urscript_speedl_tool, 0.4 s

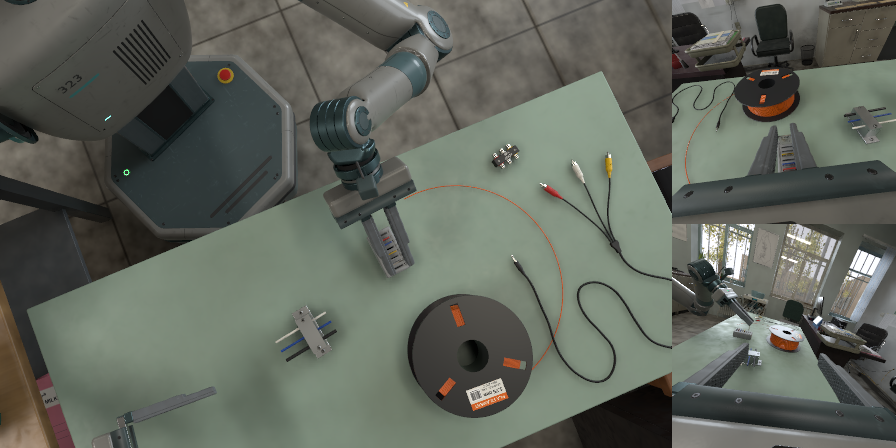R -169 796 -236, 94 15 32, 34 -15 -93, 128. L 102 867 27, 37 58 -72, -89 0 -46, 23. Camera 953, 0 99 10, 100 0 0

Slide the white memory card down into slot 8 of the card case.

speedl(in_tool([0.000, 0.000, 0.000, 0.00, 0.00, 0.00]), a=5) # right
rq_move(0) # right
speedl(in_tool([-0.016, 0.002, 0.017, 0.00, 0.00, 0.00]), a=5) # left
rq_move(254) # left
